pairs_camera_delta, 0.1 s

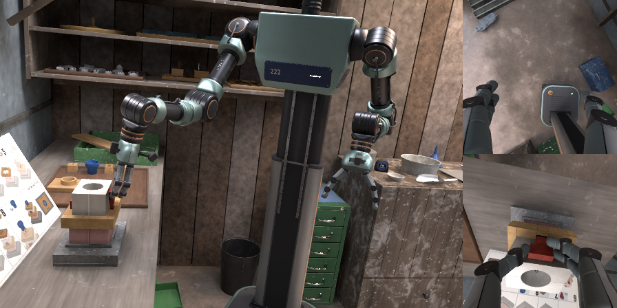R -315 99 1060, -32 92 22, 35 33 -88, 29, tips 0 -24 146, 12 18 145, -12 27 147. L 358 137 1165, -21 98 -2, -91 -19 36, 126, tips 0 75 145, 12 -74 147, -12 -74 147. Base. Camera 1377, 10 -96 -26

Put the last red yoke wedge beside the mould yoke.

R: position x=+0 y=+5 z=+1 grip=-15 thumb thumb_x=+0 thumb_y=+7 thumb_z=-2 index index_x=+0 index_y=+0 index_z=+0 middle middle_x=+0 middle_y=-10 middle_z=-2 | L: position x=+0 y=+0 z=+0 rotation rx=+0.0 ry=+0.0 rz=-0.1 | base forward=+0 left=+0 turn_left=+0.0
